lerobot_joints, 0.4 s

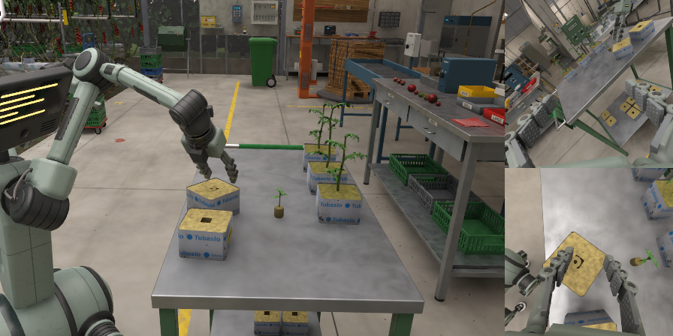R joints 145 -16 98 112 72 97 -114, 436 -413 1010, 55 26 -79, 43 -90 0, 57. L joints 75 60 -23 127 -70 62 -14, 428 81 1127, 41 -88 -25, -88 -30 -38, 116. Torso joints 207. Camera -174 -1134 1390, 66 66 -36, 71 -70 2
{"right_j1.pos": 144.7, "right_j2.pos": -15.5, "right_j3.pos": 97.6, "right_j4.pos": 111.7, "right_j5.pos": 71.5, "right_j6.pos": 96.5, "right_j7.pos": -114.4, "right_grip.pos": 49, "left_j1.pos": 75.4, "left_j2.pos": 60.0, "left_j3.pos": -23.2, "left_j4.pos": 126.8, "left_j5.pos": -69.7, "left_j6.pos": 61.5, "left_j7.pos": -14.1, "left_grip.pos": 100, "t1.pos": 207.3}

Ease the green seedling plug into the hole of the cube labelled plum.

{"right_j1.pos": 140.6, "right_j2.pos": -18.2, "right_j3.pos": 94.7, "right_j4.pos": 112.7, "right_j5.pos": 78.8, "right_j6.pos": 88.2, "right_j7.pos": -97.9, "right_grip.pos": 49, "left_j1.pos": 75.5, "left_j2.pos": 59.9, "left_j3.pos": -23.2, "left_j4.pos": 126.7, "left_j5.pos": -69.7, "left_j6.pos": 61.6, "left_j7.pos": -14.0, "left_grip.pos": 100, "t1.pos": 206.5}
